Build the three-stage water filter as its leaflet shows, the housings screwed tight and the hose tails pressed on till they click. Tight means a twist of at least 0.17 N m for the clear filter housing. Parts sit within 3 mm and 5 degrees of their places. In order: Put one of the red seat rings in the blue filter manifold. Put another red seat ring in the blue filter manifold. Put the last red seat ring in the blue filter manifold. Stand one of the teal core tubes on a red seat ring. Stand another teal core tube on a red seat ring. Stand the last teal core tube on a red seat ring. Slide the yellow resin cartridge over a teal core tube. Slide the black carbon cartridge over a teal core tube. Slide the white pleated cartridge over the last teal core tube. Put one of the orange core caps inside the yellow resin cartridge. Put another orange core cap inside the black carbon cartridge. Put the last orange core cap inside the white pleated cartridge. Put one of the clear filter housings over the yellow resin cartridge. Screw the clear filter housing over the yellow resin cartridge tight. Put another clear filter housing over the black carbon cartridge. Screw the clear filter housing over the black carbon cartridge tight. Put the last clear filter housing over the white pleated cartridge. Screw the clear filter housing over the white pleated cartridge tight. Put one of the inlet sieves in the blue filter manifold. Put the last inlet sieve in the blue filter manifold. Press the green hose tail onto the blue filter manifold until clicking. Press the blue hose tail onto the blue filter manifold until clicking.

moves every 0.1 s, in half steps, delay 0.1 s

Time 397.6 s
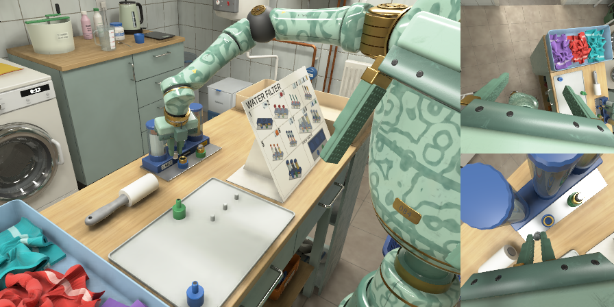C531 R463635472488597522588500547014e525546489 L529548301459591490450487585110e606512261

R514496547
R509498522500498500500
hold
hold
R500498500
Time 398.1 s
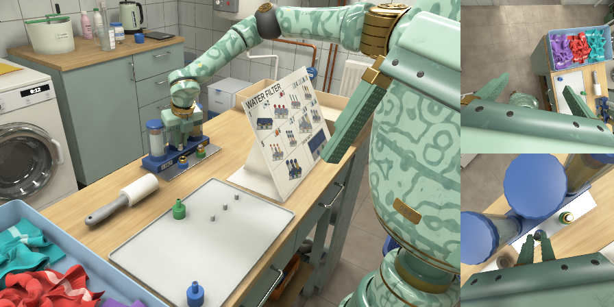C531 R465634479488597522587500549014e529546492 L529548301459591490450487585110e606512261

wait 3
R506508492
R511516485498500502500
R511522487
R508522492
R504520496
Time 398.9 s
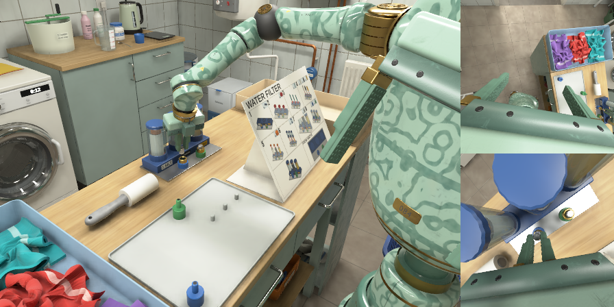C531 R466638476487597522587501549014e528547492 L529548301459591490450487585110e606512261

R502518498
R500516500
R500514500
R500514502
R500512500
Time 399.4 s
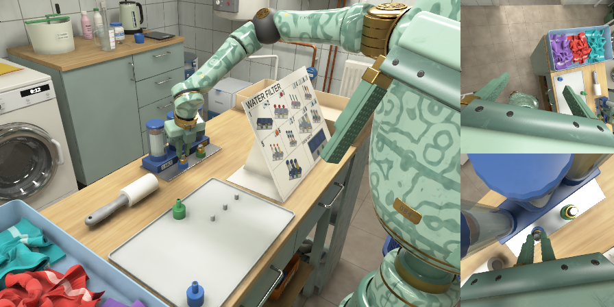C531 R467643476487597522587501549014e527549490 L529548301459591490450487585110e606512261

R500508500
hold
hold
hold
R500502500500500500511
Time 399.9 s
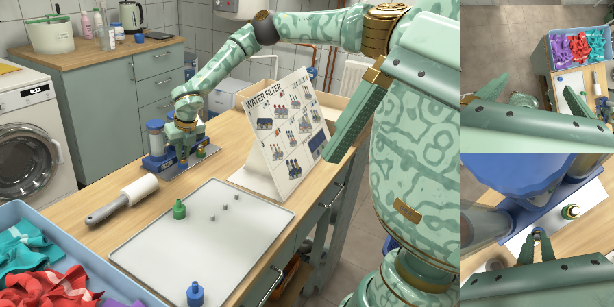C531 R466644476487597522588501548014e527549490 L529548301459591490450487585110e606512261

hold
hold
hold
R502490500
R502476500
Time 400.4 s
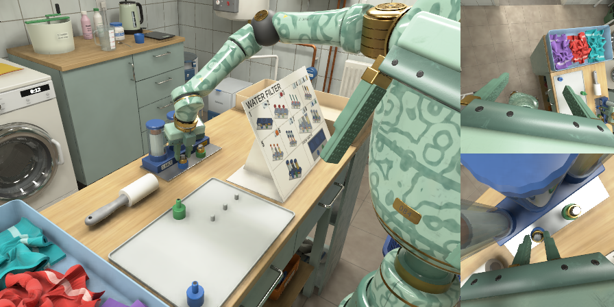C531 R466644476487597522588501548025e527549490 L529548301459591490450487585110e606512261

R515466485
R538464456498502500500
R547470426498506500500
R536476406498512498500e479486479
R517484393498516496500
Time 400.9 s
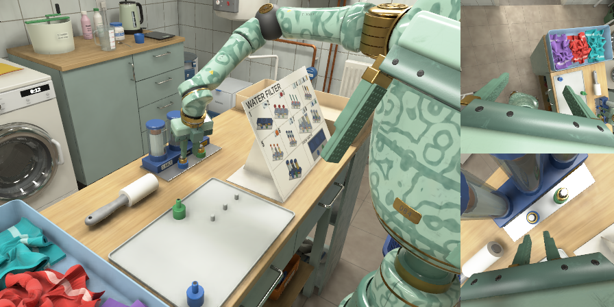C531 R474636462488597521589502545025e528546491 L529548301459591490450487585110e606512261

R499488388496518496500
R491490388496518496500
R489490390496520498500
R489492390496520498500
R489492394494518498500
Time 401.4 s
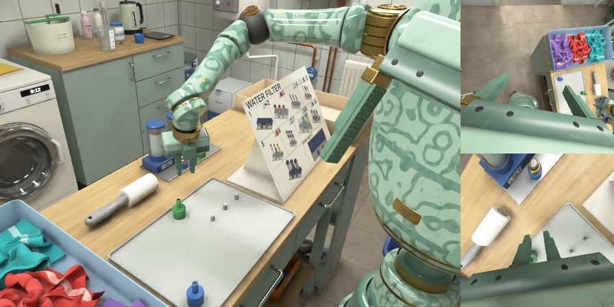C531 R473633433494598520596500529025e515546473 L529548301459591490450487585110e606512261

R490492410494516498500
R493494436496512500500
R496496464
R499498486
R500500498
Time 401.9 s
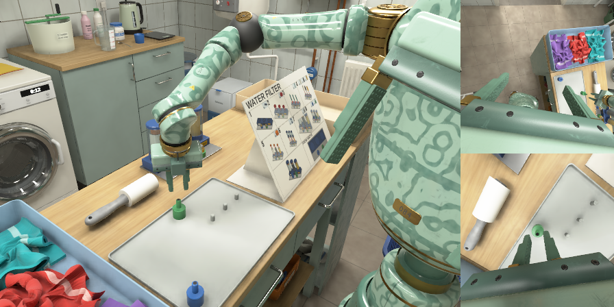C531 R471632419497598517598500520025e511548462 L529548301459591490450487585110e606512261

hold
R500500502500502500500
hold
R500498500500500500500
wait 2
R500514498
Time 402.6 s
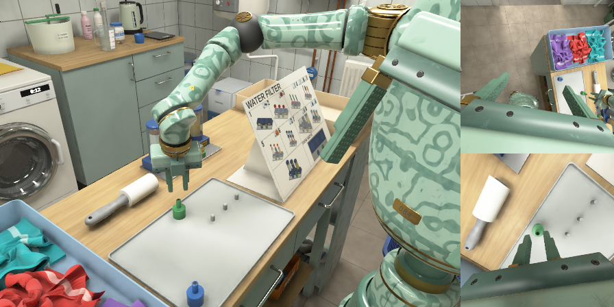C531 R471632419497598517598500520025e511548462 L529548301459591490450487585110e606512261

R500532496
R500548496
R502556498
R502546500
R502530500
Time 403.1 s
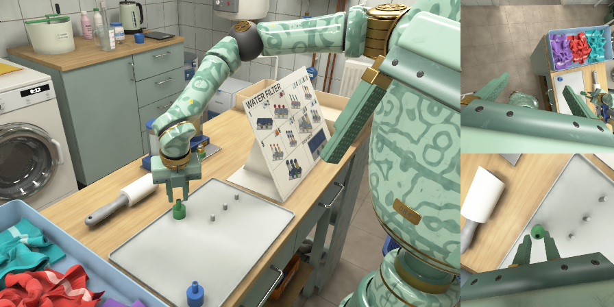C531 R471643418497598517598499520025e511554459 L529548301459591490450487585110e606512261

R500512500
hold
hold
R500498500500500500475
hold
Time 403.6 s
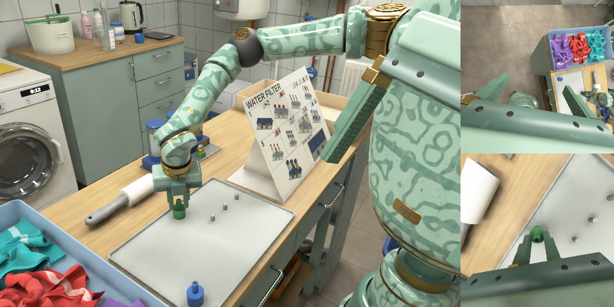C531 R471645418497598517598500520024e511555458 L529548301459591490450487585110e606512261

hold
hold
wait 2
R502484502
R502468508500498500500
R506458536500494500500
